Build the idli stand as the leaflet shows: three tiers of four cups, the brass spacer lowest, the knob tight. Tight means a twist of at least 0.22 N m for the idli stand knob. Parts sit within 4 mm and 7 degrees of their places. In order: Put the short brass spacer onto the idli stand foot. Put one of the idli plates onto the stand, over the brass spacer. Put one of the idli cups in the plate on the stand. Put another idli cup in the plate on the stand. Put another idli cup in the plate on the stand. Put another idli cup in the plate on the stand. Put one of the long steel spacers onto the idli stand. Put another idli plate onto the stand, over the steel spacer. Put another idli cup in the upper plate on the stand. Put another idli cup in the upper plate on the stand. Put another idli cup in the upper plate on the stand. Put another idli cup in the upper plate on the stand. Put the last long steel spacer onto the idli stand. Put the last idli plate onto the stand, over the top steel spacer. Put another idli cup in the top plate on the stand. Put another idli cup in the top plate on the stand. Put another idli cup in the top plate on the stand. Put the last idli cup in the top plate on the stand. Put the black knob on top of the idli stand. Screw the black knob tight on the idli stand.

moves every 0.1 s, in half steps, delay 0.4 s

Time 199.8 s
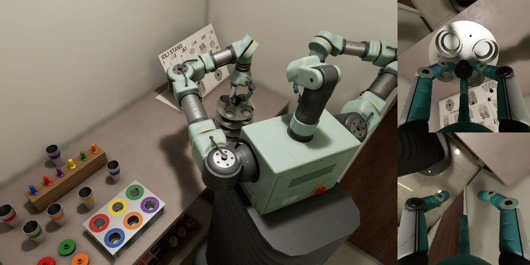C546 R624689489500600499553501585061t500461647i533519647m467519647e691633469 L555696491500600500440500420036t500527646i522486646m478488646e497647452

L501498497500506500500e505508502
L501498497500514500500
L501498497500524500500t500501500i501500500m505502500
L499498498500550500500t500495498i495504498m506503498
L499498496502588499500t500489496i489508495m512506494
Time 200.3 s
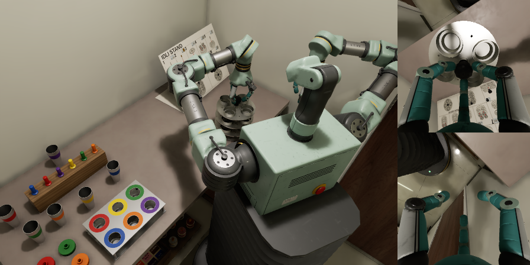C546 R623689489500600499553500585061t500461647i533519647m467519647e691633469 L555696491500600500440500420033t500524647i521487647m479488647e497647452

L501498496502620499500i488508494m512505494
L499498496502638499500i489507495
L499498496500646500500
L499496496500650500500
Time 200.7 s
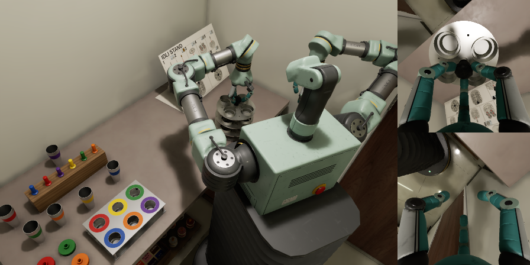C546 R623689489500600499553500585061t500461647i533519647m467519647e691633469 L555696491500600500423500436030t500524647i520488647m481490647e497646452

L499498496500650500500t500490496i489508494m512505494
L499496496500650500500
L499496496502650499500i489509494m513505494
L499496498502650499500t500490496
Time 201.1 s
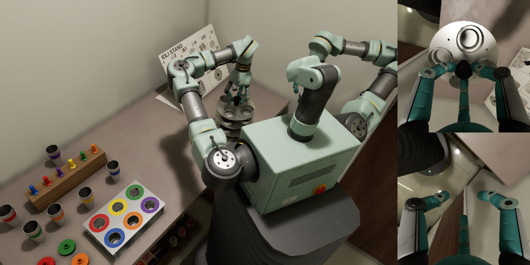C546 R624689489500600499553501585061t500461647i533519647m467519647e691633469 L555696491500600500400500508029t500523647i519488646m481490646e497642451

L499496498502650499500i488510494m514506494e506484498
L499496498500650500500
L499496498500650500500i487510493m514507493
L497498499500650500500t500489495i486511493m515507493
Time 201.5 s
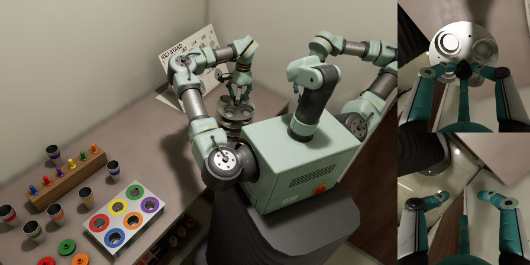C546 R624689489500600499553501585061t500461647i533519647m467519647e691633469 L555697491500600500438500579029t500523646i520488646m481489646e497637450

L497496499502650499500t500488495i485511492m516508492
L497496499502650499500i485512492m517508492
L497496499502650499500
L497496499502650499500
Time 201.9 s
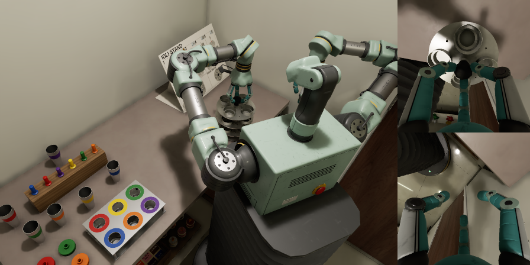C546 R624689489500600499553500585061t500461647i533519647m467519647e691633469 L555697491500600499515501599029t500522646i520488646m481489646e498634450

L497496499502652499500
L499496498500652500500
L500496500500650500500
L500496500500650500500
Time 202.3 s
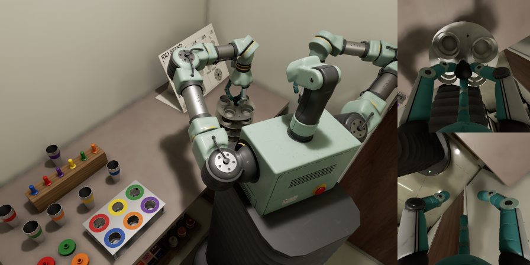C546 R624689489500600499553500585061t500461647i533519647m467519647e691633469 L555697491500600500583500556029t500522646i519487646m481489646e498631449

L500496500502650499500e502498499
L499496498502650499500
L499496498502650499500
L499496498500650500500
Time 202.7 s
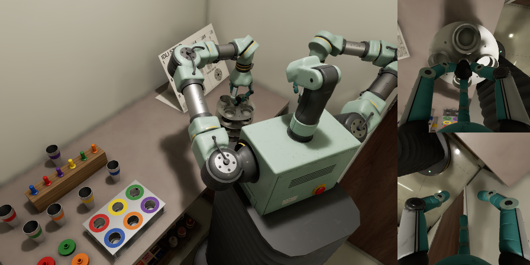C546 R623689489500600499553500585061t500461647i533519647m467519647e690633469 L555697491500600499597500477029t500522646i519488646m481489646e499629449

L501498497500652500500
L501498497500652500500
L501496497500626500500
L501496497500582500500
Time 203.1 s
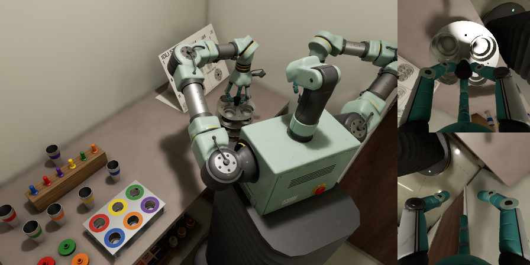C546 R623689489500600499553501585061t500461647i533519647m467519647e691633469 L555697491500600500550500413029t500523646i519488646m481490646e499628448

Lm518506491
hold
hold
hold
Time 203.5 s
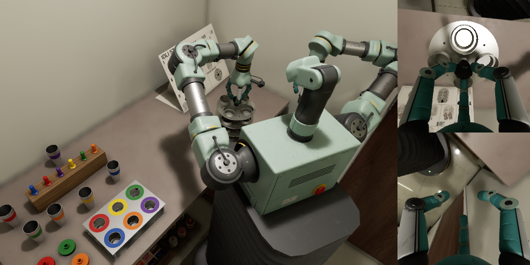C546 R623689489500600499553501585061t500461647i533519647m467519647e691633469 L555697491500600500481500402029t500523646i519488646m481490646e500626448

L501496497499496498500t500490496i489509494m513505494
L501496497499490498500t500497499i496503499m505502499
L501496497502480499500t500501500i501500500m499500500
L501496497502464499500t500502500i502499500m498499500
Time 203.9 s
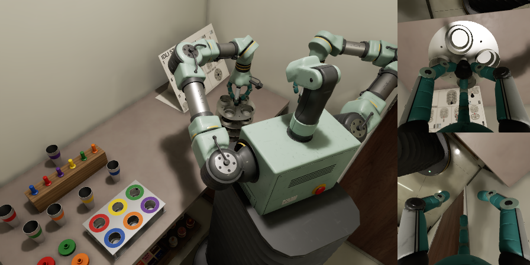C546 R623689489500600499553500585061t500461647i533519647m467519647e691633469 L555697491500600500475500403029t500523646i520488646m481489646e500626448

L501498496500430500500t500503500i502498500m497498500
L501498496500394500500i502498500
L499498496500368500500
L499498496500356500500
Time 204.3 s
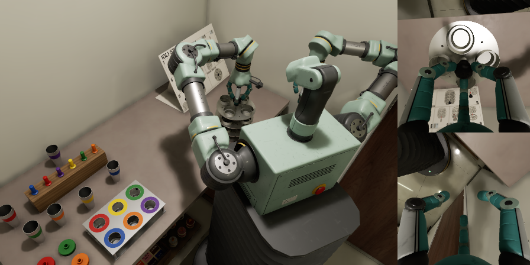C546 R624689489500600499553500585061t500461647i533519647m467519647e691633469 L555697491500600500487500401033t500525647i521488646m479488647e500626448

L497498497500352500500e498518505
L499498496500350500500
L499498496500350500500
L499498496500350500500m499499500
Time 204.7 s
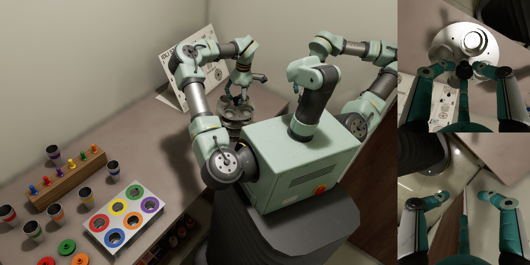C546 R624689489500600499553501585061t500461647i533519647m467519647e691633469 L555697491500600500544500410037t500527647i523486647m478487647e500627448

L499498496500350500500
L499496496500350500500
L499496496500350500500
L499498496500350500500t500501500i501500500m499500500
